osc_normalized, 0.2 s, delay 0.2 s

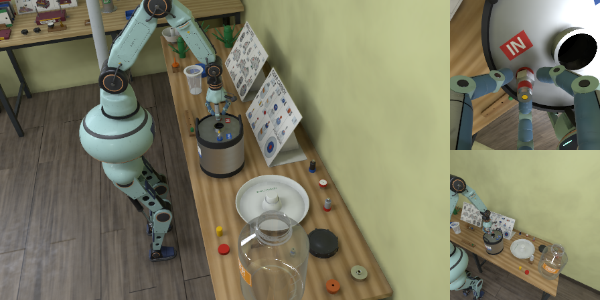R 399 -65 239, 0 0 -100, -96 -28 0, 34, tips 0 -25 146, 22 12 146, -22 13 146. Base. Camera 166 -1625 1460, 12 73 -67, 98 -21 -6

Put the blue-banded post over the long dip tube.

[-0.003, 0.003, 0.092, 0.000, 0.000, 0.000, 0.51, 0.000, 0.000, 0.000, 0.000, 0.000, 0.000, 0.002, -0.008, -0.001, 0.000, 0.000, 0.000]
